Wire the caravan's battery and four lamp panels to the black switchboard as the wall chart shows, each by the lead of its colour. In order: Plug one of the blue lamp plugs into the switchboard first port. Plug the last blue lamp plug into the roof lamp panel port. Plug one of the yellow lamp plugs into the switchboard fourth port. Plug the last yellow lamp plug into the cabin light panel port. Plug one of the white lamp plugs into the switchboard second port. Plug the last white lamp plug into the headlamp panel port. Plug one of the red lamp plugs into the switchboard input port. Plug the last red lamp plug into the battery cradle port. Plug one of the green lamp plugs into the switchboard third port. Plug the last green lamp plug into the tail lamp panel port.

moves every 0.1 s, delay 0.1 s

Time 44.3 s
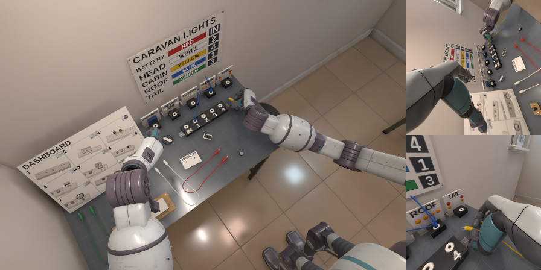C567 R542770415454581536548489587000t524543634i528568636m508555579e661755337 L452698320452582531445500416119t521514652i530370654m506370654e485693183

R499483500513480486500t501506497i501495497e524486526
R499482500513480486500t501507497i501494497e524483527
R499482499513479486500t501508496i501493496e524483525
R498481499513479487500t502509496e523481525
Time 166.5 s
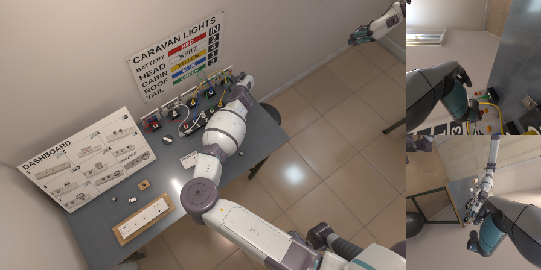C567 R656697446453576544431500427008t524538633i526579635m509555593e767656359 L541754431454558567418501443027t524475636i525409636m509446593e500697279

L501475446t499505507i499496507e473489457
L501481441i499497504e475494453
L501485440e478496451
L500486440t499500500e481495450
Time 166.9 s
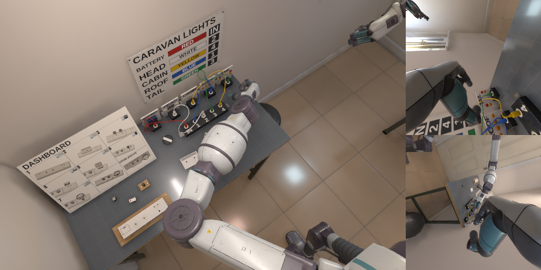C567 R656698446453577544431500427008t524538633i526579635m509555593e767657359 L542742409454558567418501443039t521483645i522402646m509446593e489693262

L500488439t500500499e484493449
L500489438t501500500
L500489439t501500500
L500490439
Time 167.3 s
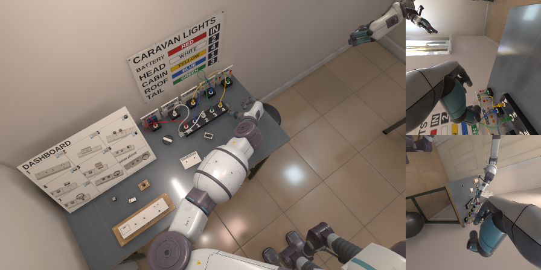C567 R656697446453576544431500427008t524538633i526579635m509555593e767656359 L542736383454558568418501443039t522483645i522401646m509446593e481690239

L500490440
L500491446
L500492455
L500494466e498486469
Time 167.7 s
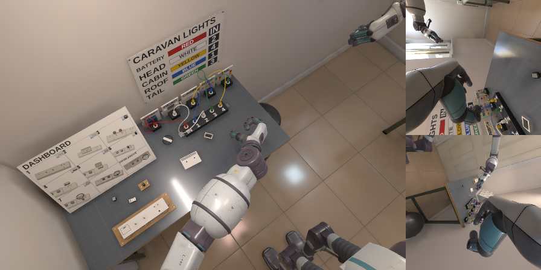C567 R656697446453576544431500427008t524538633i526579635m509555593e767656359 L542731358454558568418501443039t522483645i522401646m509446593e478686217

L500497476
L500499488
hold
hold
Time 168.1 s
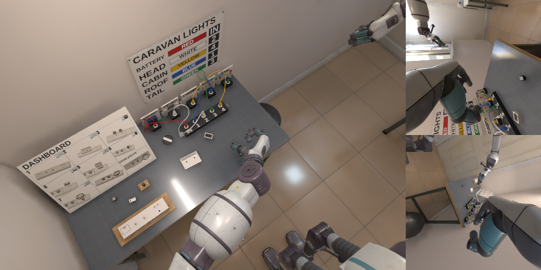C567 R656697446453577544431500427008t524538633i526579635m509555593e767657359 L542729347454558567418501443039t522483645i522401646m509446593e478682206

hold
L500500500
hold
hold
